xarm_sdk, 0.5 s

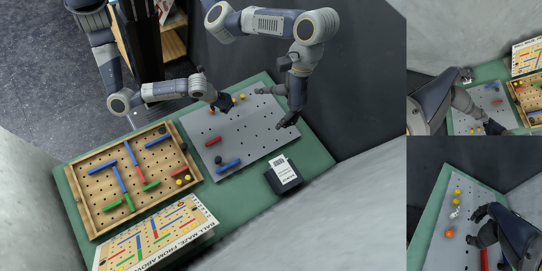R 442 118 119, 0 0 -100, 37 93 0, 38, tips 15 20 125, 24 73 126, 6 74 126, -10 40 66, -21 39 59. L 648 97 464, -30 -29 -91, -93 -13 34, 96, tips 15 12 123, 21 -106 124, 4 -106 125, -13 -107 122, -28 -104 102. Base. Camera 808 -269 1035, -29 26 -92, 50 86 8
right.set_servo_cartesian([442.1, 117.9, 118.6, 179.9, 0.0, 158.1])
right.set_gripper_position(337)
right.move_thumb(14.7, 20.4, 124.6)
right.move_index(23.7, 73.3, 125.6)
right.move_middle(6.4, 73.6, 125.9)
right.move_ring(-10.0, 40.0, 65.8)
right.move_little(-21.2, 38.6, 59.4)
left.set_servo_cartesian([648.2, 97.0, 464.0, 159.2, -13.6, -77.2])
left.set_gripper_position(850)
left.move_thumb(15.1, 12.0, 123.1)
left.move_index(21.1, -105.7, 124.2)
left.move_middle(4.0, -106.2, 125.3)
left.move_ring(-12.5, -106.9, 121.5)
left.move_little(-28.1, -104.4, 102.2)
base.move(0.0, 0.0, 0.0)

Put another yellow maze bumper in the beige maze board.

right.set_servo_cartesian([418.6, 240.4, 111.7, 179.9, 0.0, 151.8])
right.move_thumb(14.8, 20.0, 124.6)
right.move_middle(6.5, 73.6, 125.9)
right.move_ring(-10.1, 40.4, 65.6)
right.move_little(-21.0, 38.6, 59.5)
left.set_servo_cartesian([648.2, 97.5, 464.1, 159.2, -13.6, -77.2])
